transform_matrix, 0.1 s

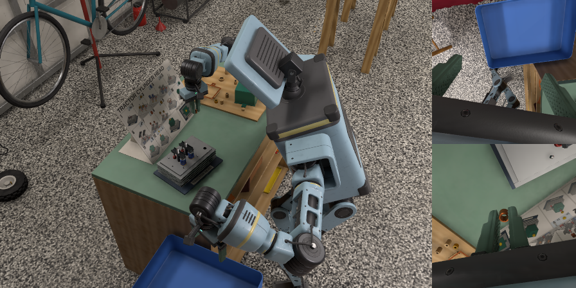R 477 -182 214, 0 0 -100, 79 61 0, 13. L 374 511 257, 0 0 -100, 70 -72 0, 110. Base. Camera 277 1221 1399, 6 -71 -70, -100 -5 -4
right matrix: -0.612 0.791 -0.003 0.477 0.791 0.612 -0.001 -0.182 0.001 -0.003 -1.000 0.214; gripper: 0.013
left matrix: 0.716 0.698 -0.002 0.374 0.698 -0.716 0.001 0.511 -0.001 -0.002 -1.000 0.257; gripper: 0.110
base: 0.000 0.000 0.000

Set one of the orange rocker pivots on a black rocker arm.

right matrix: -0.665 0.747 0.000 0.495 0.747 0.665 0.001 -0.132 0.000 0.001 -1.000 0.211; gripper: 0.006
left matrix: 0.716 0.698 -0.001 0.374 0.698 -0.716 0.000 0.512 -0.001 -0.001 -1.000 0.257
